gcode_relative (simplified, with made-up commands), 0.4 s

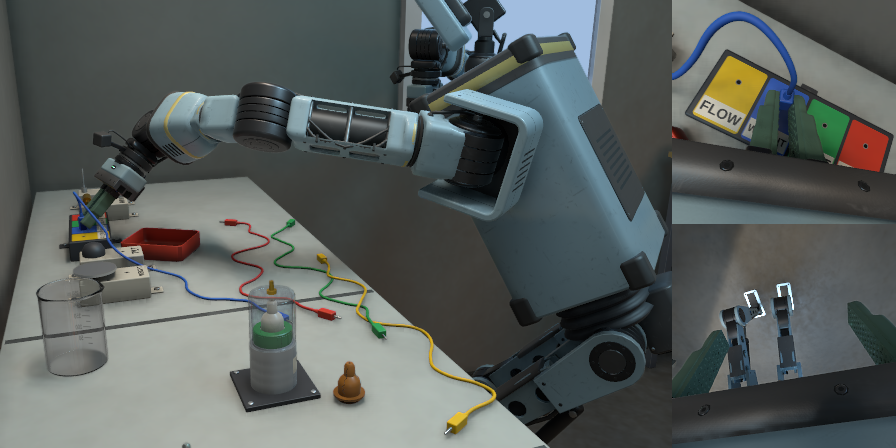R 319 -175 1019, 0 0 -100, 0 -100 0, 110. L 726 475 919, 30 64 -71, 91 -42 1, 10. Base. Camera -265 1306 1273, 46 -84 -29, -87 -48 1

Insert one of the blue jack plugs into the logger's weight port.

T2 G91 G1 X-0.1 Y-0.3 Z7.8 A0.9 B-0.2 C0.2 S0.4
